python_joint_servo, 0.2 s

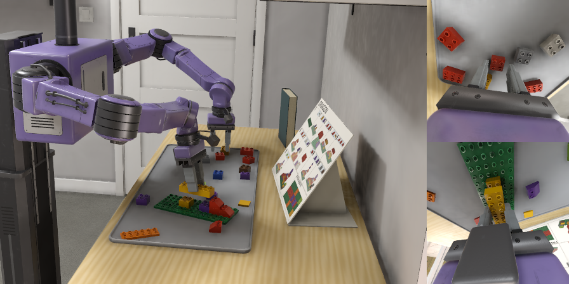R joints 88 34 79 114 -79 -97 -51, 445 -74 81, 20 -6 -98, 27 96 0, 31. L joints 113 71 45 109 67 79 -64, 450 363 52, -1 0 -100, -97 -23 0, 42. Torso joints 703. Base. Camera 688 -1427 655, -14 94 -31, 99 15 3
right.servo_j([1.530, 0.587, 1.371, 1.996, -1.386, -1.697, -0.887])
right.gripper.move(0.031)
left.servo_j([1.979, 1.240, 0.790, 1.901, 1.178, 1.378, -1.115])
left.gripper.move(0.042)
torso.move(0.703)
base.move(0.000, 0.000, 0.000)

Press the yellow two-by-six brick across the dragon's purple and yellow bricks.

right.servo_j([1.501, 0.581, 1.348, 1.982, -1.436, -1.665, -0.887])
right.gripper.move(0.021)
